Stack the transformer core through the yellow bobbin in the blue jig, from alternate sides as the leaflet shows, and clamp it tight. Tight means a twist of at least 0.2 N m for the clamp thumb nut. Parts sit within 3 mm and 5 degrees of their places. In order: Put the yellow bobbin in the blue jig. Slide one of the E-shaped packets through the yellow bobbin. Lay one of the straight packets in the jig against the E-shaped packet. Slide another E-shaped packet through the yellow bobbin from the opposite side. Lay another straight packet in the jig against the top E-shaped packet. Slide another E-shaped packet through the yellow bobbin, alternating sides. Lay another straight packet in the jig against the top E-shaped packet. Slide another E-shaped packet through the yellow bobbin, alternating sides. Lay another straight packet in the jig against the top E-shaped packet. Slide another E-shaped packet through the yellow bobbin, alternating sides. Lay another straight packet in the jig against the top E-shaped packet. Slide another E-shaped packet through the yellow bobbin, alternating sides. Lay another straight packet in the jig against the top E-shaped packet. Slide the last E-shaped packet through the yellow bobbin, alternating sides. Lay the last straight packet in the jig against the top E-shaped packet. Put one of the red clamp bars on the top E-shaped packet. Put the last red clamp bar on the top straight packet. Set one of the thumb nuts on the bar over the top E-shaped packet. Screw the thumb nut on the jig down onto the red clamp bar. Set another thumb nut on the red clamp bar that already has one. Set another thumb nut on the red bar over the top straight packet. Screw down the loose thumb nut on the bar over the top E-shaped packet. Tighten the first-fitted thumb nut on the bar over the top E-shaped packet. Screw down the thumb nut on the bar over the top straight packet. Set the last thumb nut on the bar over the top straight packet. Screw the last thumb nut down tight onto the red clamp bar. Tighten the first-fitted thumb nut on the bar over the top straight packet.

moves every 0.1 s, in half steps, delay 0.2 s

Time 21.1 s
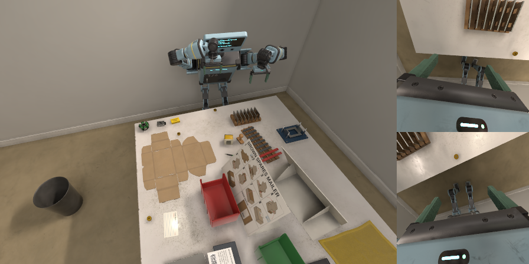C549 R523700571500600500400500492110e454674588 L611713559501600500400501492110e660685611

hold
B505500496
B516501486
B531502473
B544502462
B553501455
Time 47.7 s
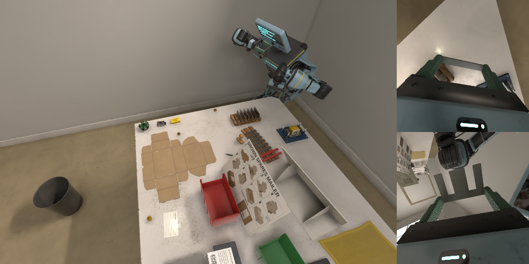C549 R620661579573519434567500574096e592686683 L644742550500600500585500447095e711707518

B482518480
B484515482
B487512486
B490510489
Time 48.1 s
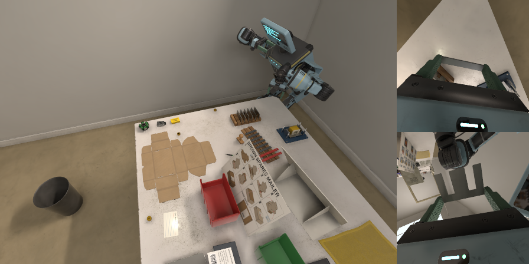C549 R627661581567519429573500569096e606686686 L648742551500600500580500440095e712707514

B492507491
B495504494
hold
B500502499
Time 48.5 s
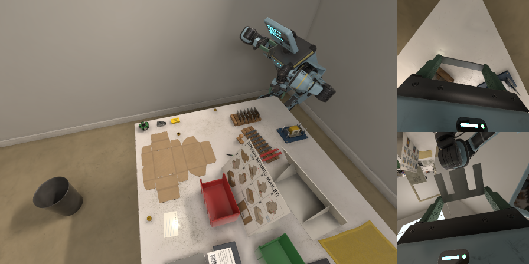C549 R630661582565519426575500566096e613686688 L650742551500600500578500437095e713707511

B499503499
B498506498
B498508497
B498511496
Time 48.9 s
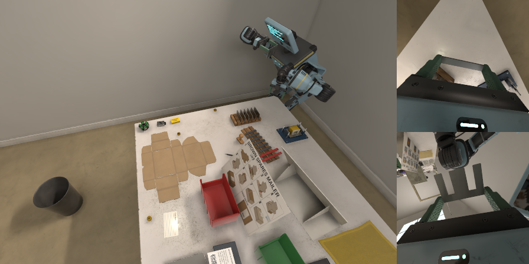C549 R630661582564519426576500565096e614686688 L650742551500600500578500437095e712707511

B497513495
B496516494
B496518493
B495520492
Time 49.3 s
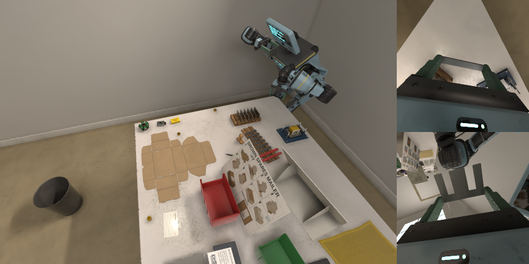C549 R631661579563519425576500565096e617686685 L651742548500600500577500436095e713707507

B495522491
B495524490
B494526490
B494527489
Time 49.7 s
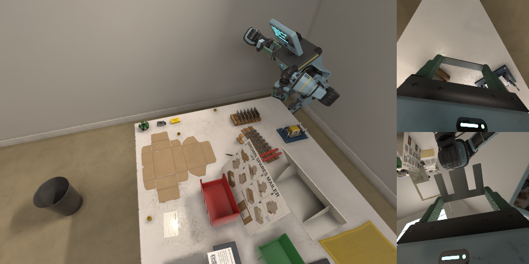C549 R634661574562519424578500563096e622686680 L653742543500600500576500435095e714707499

B493529489
B493531488
B493533487
B493535486
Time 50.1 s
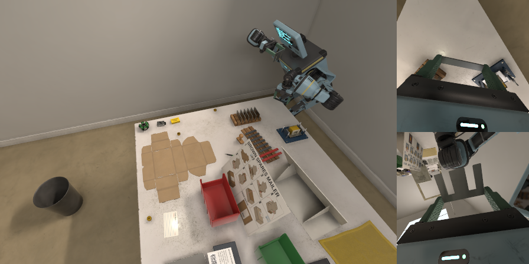C549 R638661566559519422580500560096e629686673 L656742534500600500573500432095e715707489

B492536486
B491536486
B491537485
B492538485
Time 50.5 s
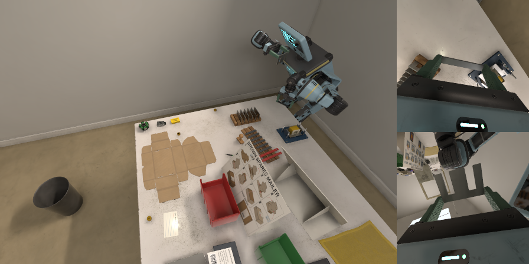C549 R641661558556519419582500557096e637686664 L658742524500600500571500429095e716707476

B492539485
B492539485
B491539484
B491540484
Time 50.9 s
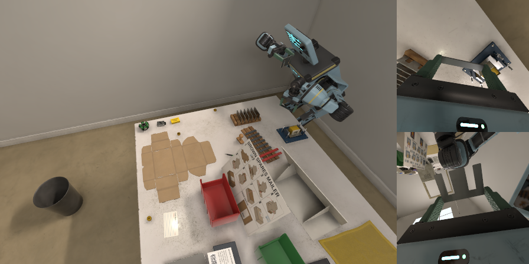C549 R646661545552519417585500553096e646686653 L661742511500600500567500426095e716707462

B491540484
B491540485
B491539485
B492538485
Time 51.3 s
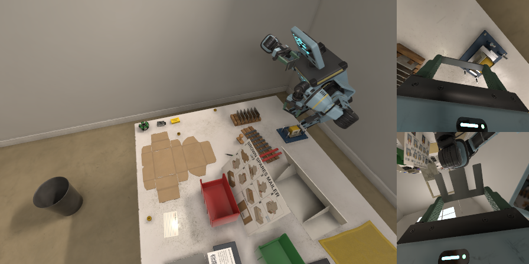C549 R650661534548519414587500549096e655686641 L663742499500600500563500422095e715707447

B492538485
B492537485
B492536486
B492535486
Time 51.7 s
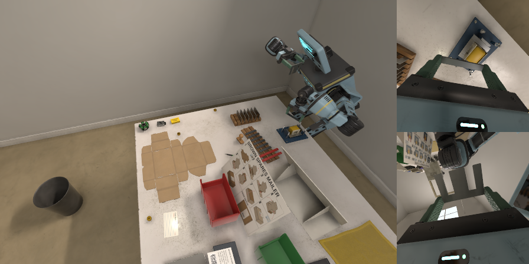C549 R652661522544519412590500544096e663686629 L664742487500600500559500420095e714707433

B492534487
B493533487
B493531488
B493529488
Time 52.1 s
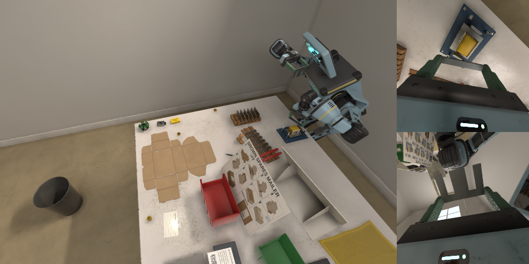C549 R655661513540519411591500541096e670686618 L665742477500600500556500417095e713707420

B494527489
B495526490
B495524491
B495522491
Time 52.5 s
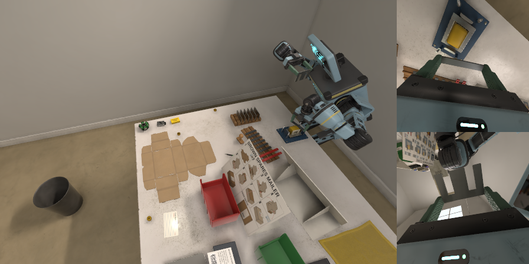C549 R656661503537519409593500537096e675686608 L665742467500600500553500415095e711707409

B495519492
B496517493
B497514495
B497512496
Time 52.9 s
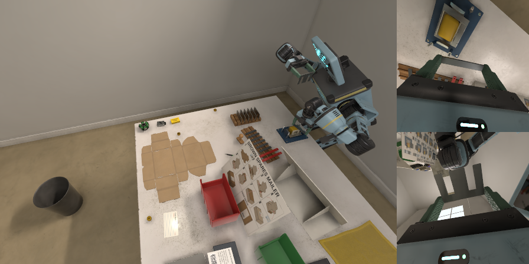C549 R657661496534519408594500535096e679686601 L665742460500600500551500414095e709707401

B497510496
B498508496
B499505498
hold
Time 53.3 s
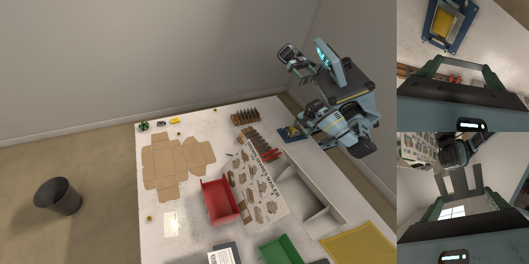C549 R658661493533519408594500534096e681686597 L665742456500600500550500413095e708707396

hold
hold
hold
hold
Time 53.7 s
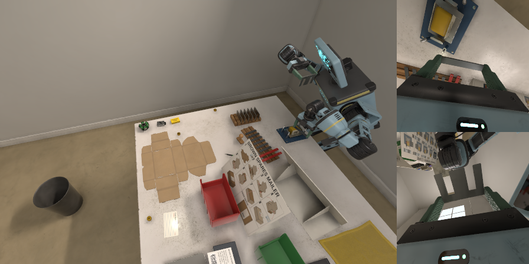C549 R658661491533519407594500533096e682686596 L665742455500600500549500413095e708707395

hold
B499502499
B498506497
B497511496
B496516495
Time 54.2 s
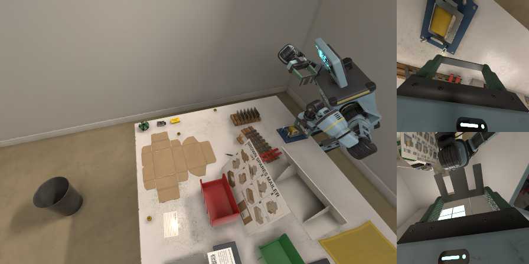C549 R658661491532519407594500533096e682686596 L665742455500600500549500413095e708707395

B494519493
B493523491
B492526490
B492529489
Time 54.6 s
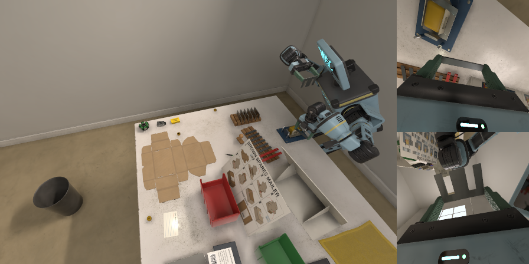C549 R659661486531519407595500531096e684686591 L665742449500600500547500412095e707707389

B491531488
B490533487
B490535486
B490537486
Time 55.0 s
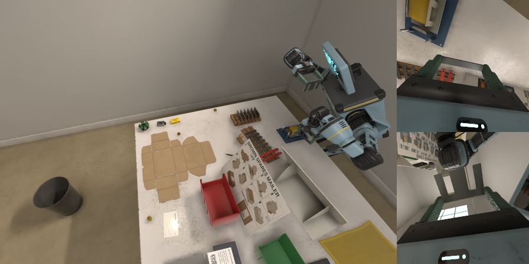C549 R660661477527519406596500528096e689686581 L665742440500600500544500410095e705707379

B489537486
B489537486
B489537485
B490537486
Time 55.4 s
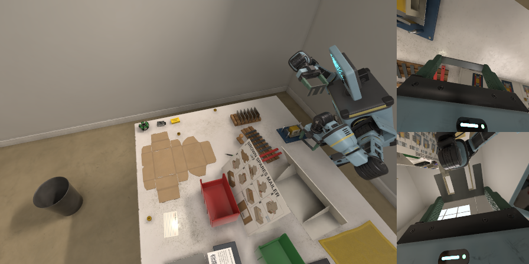C549 R662661465523519405597500524096e695686569 L665742428500600500540500408095e703707366

B490536486
B490534487
B490531488
B491529489
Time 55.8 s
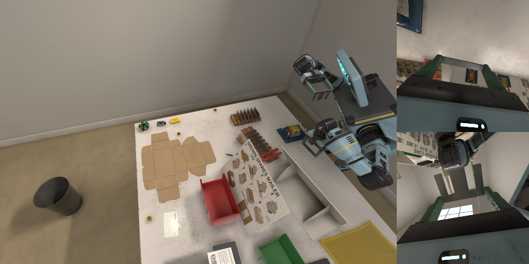C549 R663661454519519404598500519096e701686555 L664742417500600500536500407095e699707353

B493526490
B494523491
B494519492
B495515494
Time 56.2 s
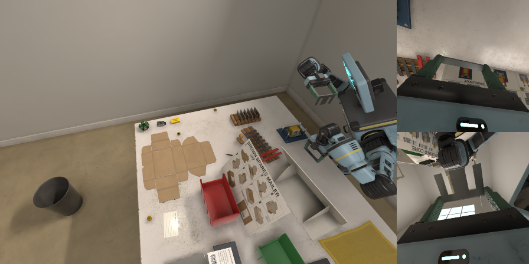C549 R663661445516519403599500516096e705686545 L664742408500600500533500406095e696707342

B497511496
B498507497
hold
hold
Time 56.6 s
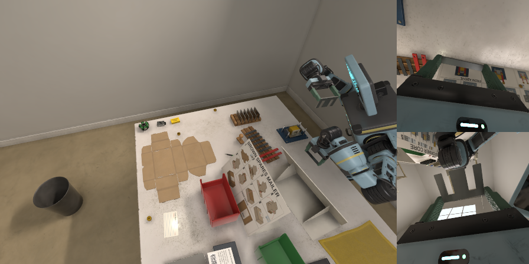C549 R663661440514519403599500514096e707686539 L663742403500600500531500405095e694707336

hold
hold
hold
hold
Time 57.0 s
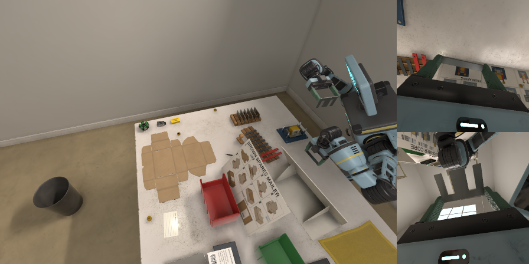C549 R663661441514519403599500514096e707686538 L663742403500600500531500405095e694707336

hold
hold
Re494512498
Re486526493
Re484532491
